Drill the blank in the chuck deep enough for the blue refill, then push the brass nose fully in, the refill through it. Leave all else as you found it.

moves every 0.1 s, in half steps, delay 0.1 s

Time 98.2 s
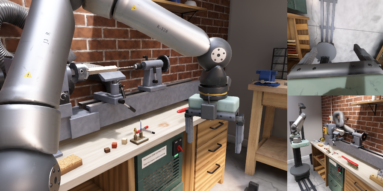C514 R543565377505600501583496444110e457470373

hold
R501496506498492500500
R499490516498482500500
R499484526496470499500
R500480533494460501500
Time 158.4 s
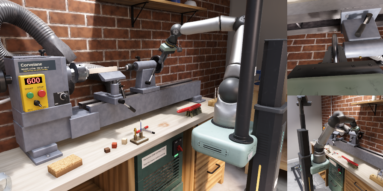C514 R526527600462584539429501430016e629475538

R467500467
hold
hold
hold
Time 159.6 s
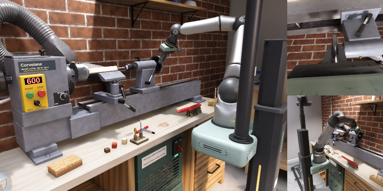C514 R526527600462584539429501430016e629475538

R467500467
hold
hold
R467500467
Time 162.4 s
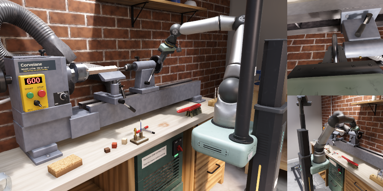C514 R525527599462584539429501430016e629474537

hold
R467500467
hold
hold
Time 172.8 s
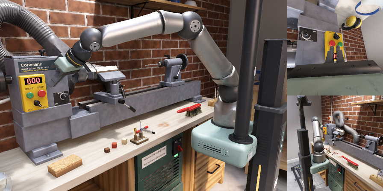C514 R413535440427567516478500402000e541483459

R461542513
R467532514
R472518517
R479506516
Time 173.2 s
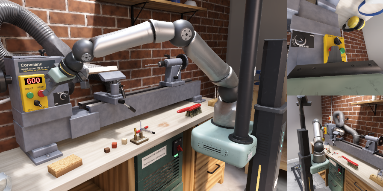C514 R405544443427567516478500402000e534490459

R483502517
R487500514
hold
hold
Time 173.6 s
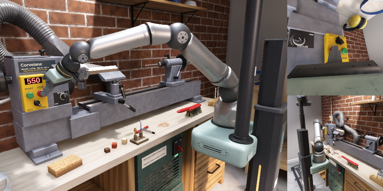C514 R403544445428567516478500402000e531492460

hold
R516498491500500500500
R544498482497500495500
R577508502484498485500
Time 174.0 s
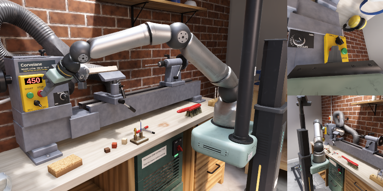C514 R404544444428567516478499402000e532491460

R598522528474496475500
R613528549473498471500
R619530551479502470500
R623530551489510472500
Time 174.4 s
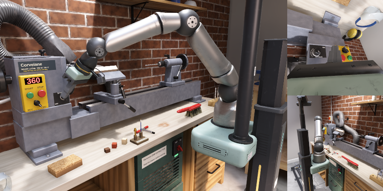C514 R424548450439579504479488403000e543477471

R623528547498518475500
R626526544508524479500
R628528542516528481500
R624538543517532487500
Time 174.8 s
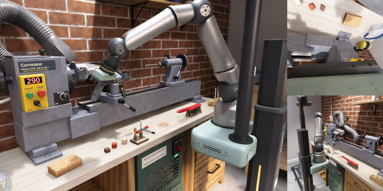C514 R450554461455589508465491407000e558467476

R618548546516534493500
R609558547513534498500
R601566545509534504500
R588568543507532507500
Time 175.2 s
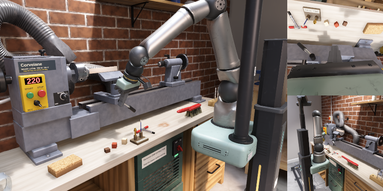C514 R476564471464589528443502418000e570462475

R570562537504528509500
R552550528502522509500
R537536521503514507500
R520520512502508502500
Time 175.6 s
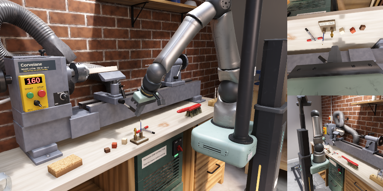C514 R491578479465585538427501431000e572462472

hold
hold
R500500500500500500500
hold
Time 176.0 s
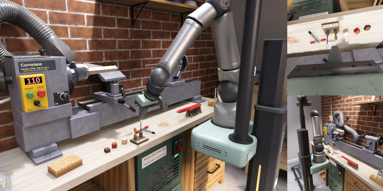C514 R494580481465585540425500434000e572462471

hold
hold
hold
hold
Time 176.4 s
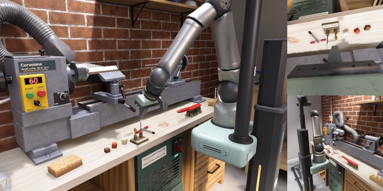C514 R494580481465585540425500434000e572462471

hold
hold
hold
hold
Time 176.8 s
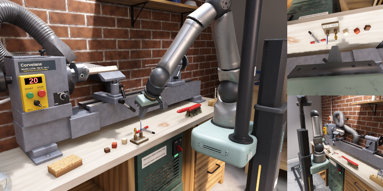C514 R494580481465585540425500434000e572462471

hold
R493520507500502500524
R483542515
R478552518500502500500
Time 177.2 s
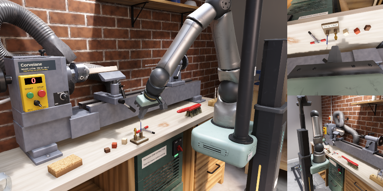C514 R493582481465585540425500434006e570463470

R480550519
R483544517500502500500
R485538516
R487530514
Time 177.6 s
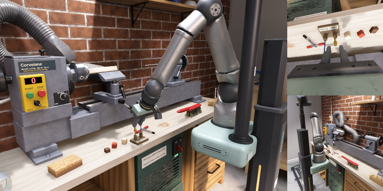C514 R489593485466585541424500435024e560468464

R490524510
R495514507
hold
hold
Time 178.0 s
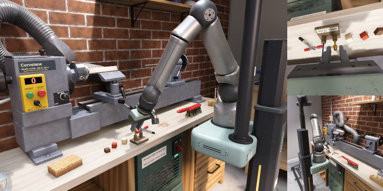C514 R487598488466585541423500436024e555472461

hold
R500500500500500500476
hold
hold
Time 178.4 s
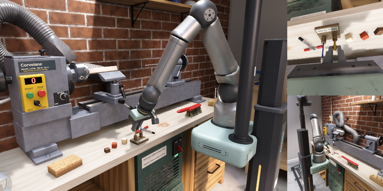C514 R487598488466585541423500436013e555472461

hold
R500484500
R500456500
R500434500
R500424500
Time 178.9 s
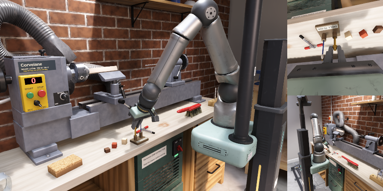C514 R487594487466585541424500436013e558469464

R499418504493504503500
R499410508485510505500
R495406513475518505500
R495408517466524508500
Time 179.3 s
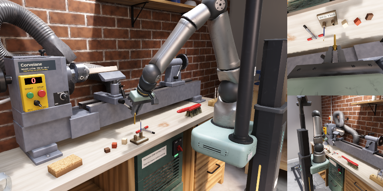C514 R487575488466586537421495438013e571462476

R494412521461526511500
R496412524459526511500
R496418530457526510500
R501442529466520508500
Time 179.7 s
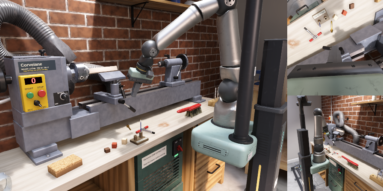C514 R485555493465592518412475459000e585457487

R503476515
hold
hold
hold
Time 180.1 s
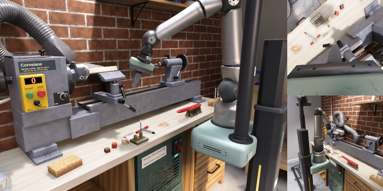C514 R486548496463593507410466471000e590456489

R498528491507500495526
R493560484512498488500
R486588479515496483500
R483604481516496481500
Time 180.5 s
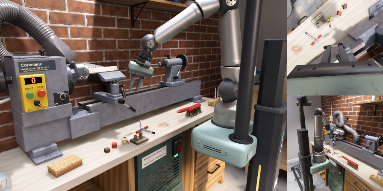C514 R485554495467594511409472469026e585457488

R479614484514494480500
R474616489510492479500
R472606495508492481500
R476592498503492484500
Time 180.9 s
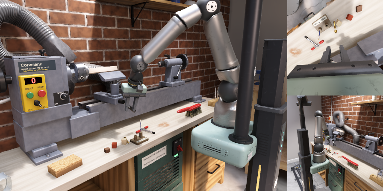C514 R480578491481596520408490463026e561465480

R482572501500494488500
R485550503499496492500
R492526501
hold
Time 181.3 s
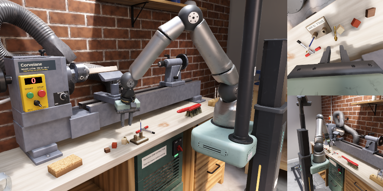C514 R476595491490597521409500458026e546474477

R500500500500500500500
hold
R500502500
R497520504
R496542509
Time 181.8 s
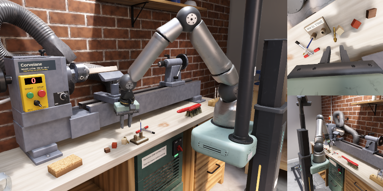C514 R475596491490597521409500458026e545475477

R494550511
R496546509500498500500
R497540507
R497532506
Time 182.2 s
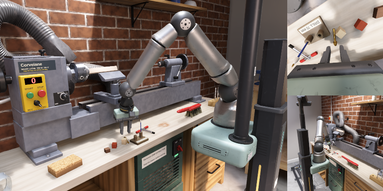C514 R474606493490597521409500458026e538480477

R497526506
R497524506
R499514504
hold
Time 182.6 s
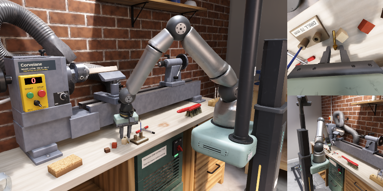C514 R474612494490597521410500457026e534483476

hold
hold
R498500500500500500474
hold
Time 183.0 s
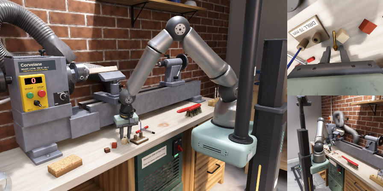C514 R474613494490597521410500457026e534484476

R500500500
hold
R500496500
R503476494
R506452489
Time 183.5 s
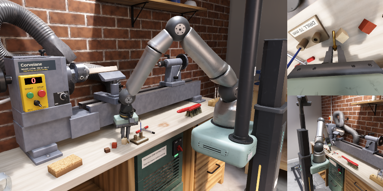C514 R474613494490597521410500457013e534483476

R510432481
R511422476
R513422472
R513428474
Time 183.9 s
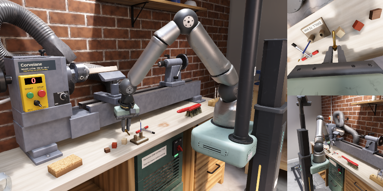C514 R475599491490597521410500457013e543476476

R508442479
R505458485
R503478493
hold
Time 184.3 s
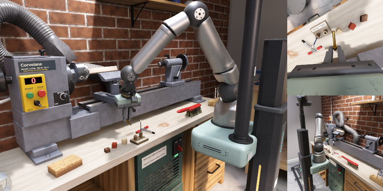C514 R478586486490597521410500457013e552470476

hold
hold
R512476510493508507500
R526450523485516514500
